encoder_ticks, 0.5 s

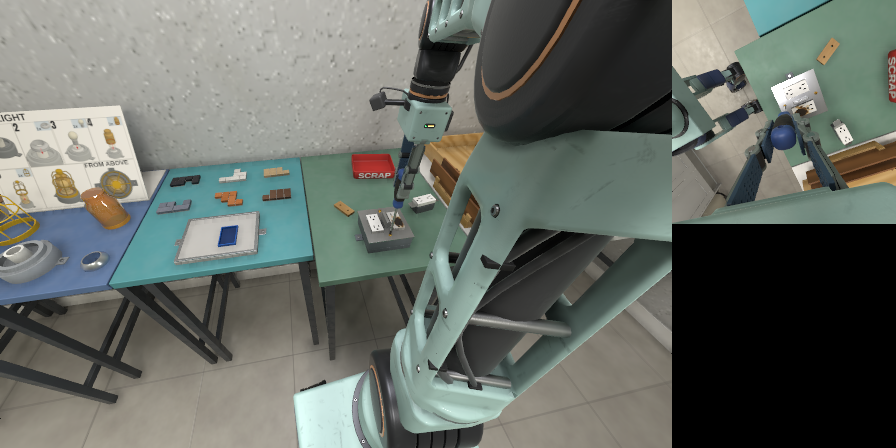R joints 10 1 -14 101 2 78 -101, 390 -146 222, 0 4 -100, 97 -23 -1, 31. Torso joints 261. Base. Camera -2 114 549, 68 -18 -71, -26 -97 0
2163,2064,1892,3198,2075,2940,898,31,261,0,0,2048

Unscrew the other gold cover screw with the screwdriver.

2154,2042,1896,3222,2063,2910,1680,23,261,0,0,2048
